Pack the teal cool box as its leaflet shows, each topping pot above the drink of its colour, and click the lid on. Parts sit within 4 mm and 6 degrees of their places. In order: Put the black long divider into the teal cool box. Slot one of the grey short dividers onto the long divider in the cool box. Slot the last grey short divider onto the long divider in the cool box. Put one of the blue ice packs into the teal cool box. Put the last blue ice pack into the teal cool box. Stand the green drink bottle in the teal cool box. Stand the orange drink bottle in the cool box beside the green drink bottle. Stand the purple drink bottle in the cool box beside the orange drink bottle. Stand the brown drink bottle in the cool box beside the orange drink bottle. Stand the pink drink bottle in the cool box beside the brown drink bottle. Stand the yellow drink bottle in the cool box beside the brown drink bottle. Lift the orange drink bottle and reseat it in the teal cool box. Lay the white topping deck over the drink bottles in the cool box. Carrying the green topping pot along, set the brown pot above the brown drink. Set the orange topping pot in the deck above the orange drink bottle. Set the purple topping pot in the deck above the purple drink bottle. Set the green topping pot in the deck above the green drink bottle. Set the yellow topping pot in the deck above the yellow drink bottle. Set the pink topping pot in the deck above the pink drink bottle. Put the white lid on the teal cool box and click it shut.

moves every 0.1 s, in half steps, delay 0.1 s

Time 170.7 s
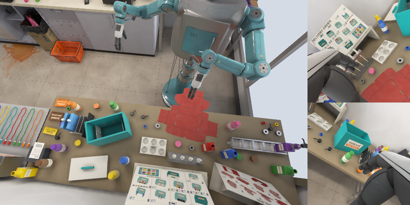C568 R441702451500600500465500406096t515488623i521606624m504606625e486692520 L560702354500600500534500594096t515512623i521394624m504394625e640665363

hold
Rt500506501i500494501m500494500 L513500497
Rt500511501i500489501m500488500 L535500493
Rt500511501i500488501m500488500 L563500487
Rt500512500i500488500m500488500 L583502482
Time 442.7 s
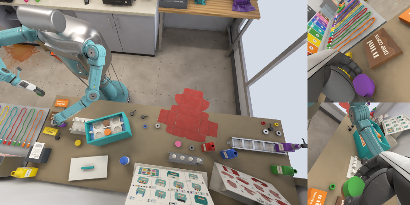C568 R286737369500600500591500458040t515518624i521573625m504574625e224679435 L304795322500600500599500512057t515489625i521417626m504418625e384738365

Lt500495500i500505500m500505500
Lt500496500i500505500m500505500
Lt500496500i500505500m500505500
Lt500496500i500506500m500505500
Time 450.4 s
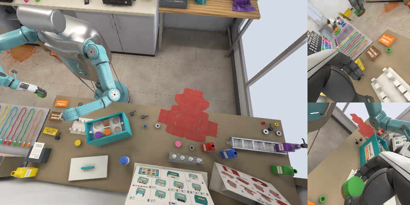C568 R298727361500600500598500482040t515518624i521573625m504574625e232677420 L358736317500600500599500485050t515486624i521421625m504421625e426722353

hold
hold
B501503503
B505510512
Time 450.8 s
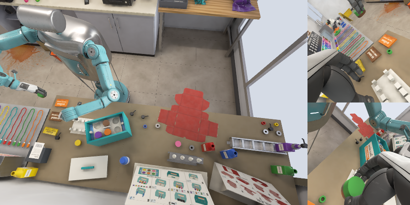C568 R298727361500600500598500482040t515518624i521573625m504574625e232677420 L357737317500600500599500485050t515486624i521421625m504421625e425722353

B510520524
B516531536
L504502496 B520540547
B523547556
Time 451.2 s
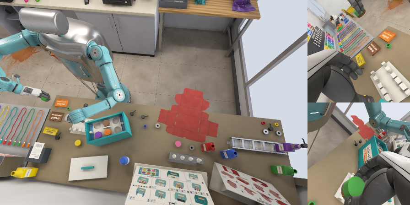C568 R309727351500600500599500488040t515518624i521573625m504574625e240677405 L372736311500600500600500492050t515486624i521421625m504421625e438722352

B525553563
B527557567
B528558569
B527558568
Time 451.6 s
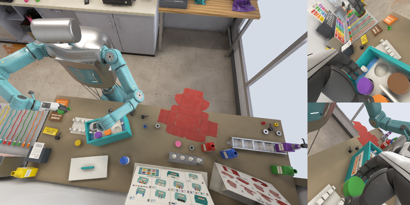C568 R347727326500600500600500507040t515518624i521573625m504574625e269677366 L416736298500600500599500511050t515486624i521421625m504421625e473722351

B525555564
B523550559
B521543551
B517534542
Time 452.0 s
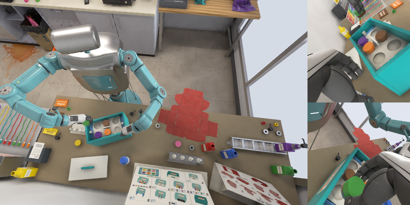C568 R387727309500600500597500525040t515518624i521573625m504574625e307677332 L459737294499600500596501528050t515486624i521421625m504421625e510722357

B513524530
B508514518
hold
hold
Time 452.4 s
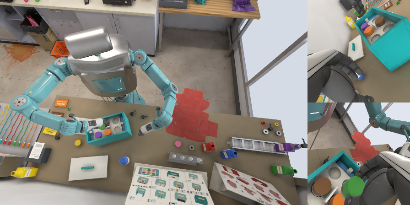C568 R414727302500600500593500536040t515518624i521573625m504574625e328677318 L488737296499600500592501539050t515486624i521421625m504421625e527722363

R511514501500492500500 B500500500
R531532500500484500500
R552552499500476500500
R559562498500472500500
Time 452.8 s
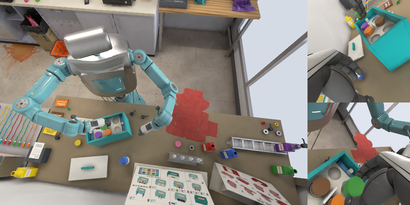C568 R416729302500600500592500540040t515518624i521573625m504574625e331679316 L488736296500600500592500540050t515486624i521421625m504421625e527722363

R556568499498468499500
R551568501498470499500e574540486
R535556502500476500500e553530493
R515542501500484500500e530522497
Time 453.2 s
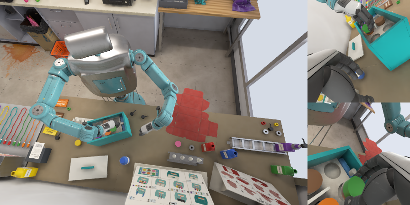C568 R429744302500600500580500560040t515518624i521573625m504574625e347688312 L489736296500600500592500540050t515486624i521421625m504421625e527722363

R503522499498492499500
hold
hold
hold
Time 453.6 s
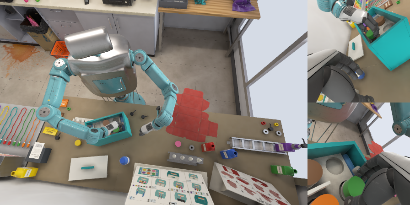C568 R431750302500600500575500566040t515518624i521573625m504574625e351691311 L489736296500600500592500540050t515486624i521421625m504421625e527722363

hold
R499508502496500498500
R501516503495500497500
R501520503
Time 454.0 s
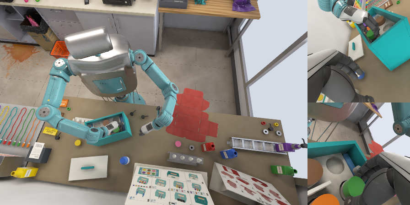C568 R431751302501600498575501566040t515518624i521573625m504574625e351691311 L489736296500600500592500540050t515486624i521421625m504421625e528722363

R502518501498500499500
R500512500
hold
hold
